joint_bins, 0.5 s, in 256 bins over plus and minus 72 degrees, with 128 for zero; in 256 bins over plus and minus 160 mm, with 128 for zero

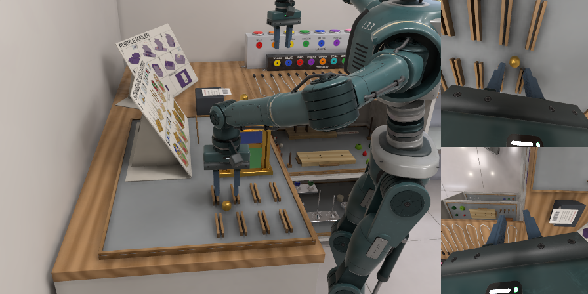R joints 124 71 -110 115 -75 97 99, 381 -325 284, 0 0 -100, 82 57 0, 34. L joints 93 65 -115 104 -94 69 -34, 424 339 72, -1 0 -100, 96 28 -1, 36. Torso joints 487. Base. Camera 206 1215 665, 23 -86 -46, -97 -25 -1

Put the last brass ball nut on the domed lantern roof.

128 128 128 128 128 128 128 79 123 126 127 125 125 123 129 84 128 128 128 128
